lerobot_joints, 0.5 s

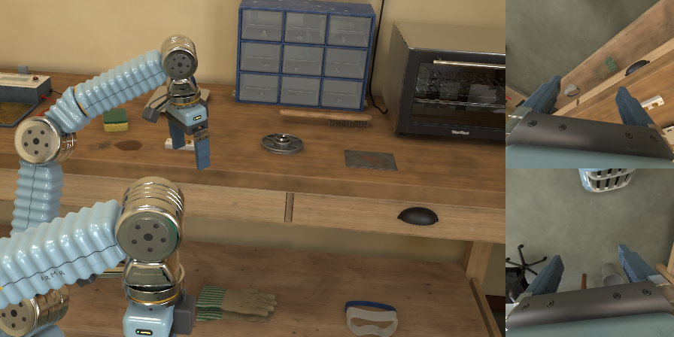R joints -55 16 -43 59 -10 114 8, 424 -203 957, 0 0 -100, 0 100 0, 94. L joints -13 -3 -12 65 -31 111 27, 356 420 964, 8 15 -99, -65 76 6, 94. Torso joints 250. Camera 563 -741 1520, -5 89 -45, 100 8 5
{"right_j1.pos": -54.5, "right_j2.pos": 15.7, "right_j3.pos": -43.4, "right_j4.pos": 58.7, "right_j5.pos": -9.7, "right_j6.pos": 113.7, "right_j7.pos": 8.2, "right_grip.pos": 100, "left_j1.pos": -12.8, "left_j2.pos": -3.5, "left_j3.pos": -12.0, "left_j4.pos": 64.8, "left_j5.pos": -31.4, "left_j6.pos": 110.8, "left_j7.pos": 27.0, "left_grip.pos": 100, "t1.pos": 249.8}

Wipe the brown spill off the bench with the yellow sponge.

{"right_j1.pos": -54.5, "right_j2.pos": 15.8, "right_j3.pos": -43.4, "right_j4.pos": 58.6, "right_j5.pos": -9.7, "right_j6.pos": 113.7, "right_j7.pos": 8.2, "right_grip.pos": 100, "left_j1.pos": -5.1, "left_j2.pos": -7.7, "left_j3.pos": -19.1, "left_j4.pos": 61.9, "left_j5.pos": -36.3, "left_j6.pos": 108.1, "left_j7.pos": 30.1, "left_grip.pos": 100, "t1.pos": 249.9}
